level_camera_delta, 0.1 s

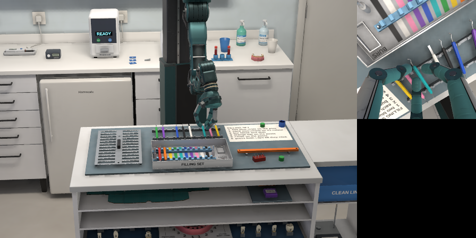R 118 1052 2282, -19 98 -3, -55 -8 83, 21, tips 0 -19 152, 17 10 152, -16 9 152. Base. Camera 1139, 0 41 91, 100 0 0

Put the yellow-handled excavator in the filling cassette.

R537500539502500496499t500501500i500500500m500500500 B500500500
